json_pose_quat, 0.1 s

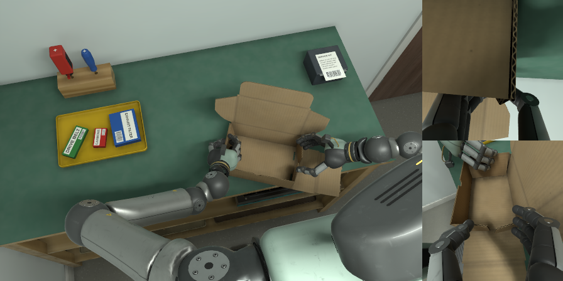R 411 -136 908, 33 69 -65, 90 -43 -1, 71, tips 0 -44 145, 23 44 147, 0 45 147, -23 43 146. L 518 84 890, 74 -35 -57, 40 91 -3, 8, tips 0 14 145, 23 -16 145, 0 -12 148, -23 -6 146. Base. Camera 48 245 2004, 40 -9 -91, -22 -98 0
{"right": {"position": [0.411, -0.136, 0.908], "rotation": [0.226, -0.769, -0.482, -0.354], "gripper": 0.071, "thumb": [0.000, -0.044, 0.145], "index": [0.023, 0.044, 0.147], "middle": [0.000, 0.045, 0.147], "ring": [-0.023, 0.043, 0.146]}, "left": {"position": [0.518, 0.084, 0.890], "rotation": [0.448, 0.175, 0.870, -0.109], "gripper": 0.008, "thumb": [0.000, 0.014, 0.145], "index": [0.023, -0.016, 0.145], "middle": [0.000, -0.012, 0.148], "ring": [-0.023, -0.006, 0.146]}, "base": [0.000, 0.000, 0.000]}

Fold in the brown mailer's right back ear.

{"right": {"position": [0.409, -0.137, 0.901], "rotation": [0.223, -0.770, -0.484, -0.351], "gripper": 0.030, "thumb": [0.000, -0.018, 0.140], "index": [0.023, 0.029, 0.146], "middle": [0.000, 0.029, 0.146], "ring": [-0.023, 0.029, 0.145]}, "left": {"position": [0.519, 0.085, 0.889], "rotation": [0.447, 0.174, 0.870, -0.108], "gripper": 0.000, "thumb": [0.000, 0.008, 0.142], "middle": [0.000, -0.006, 0.146], "ring": [-0.023, -0.002, 0.144]}}
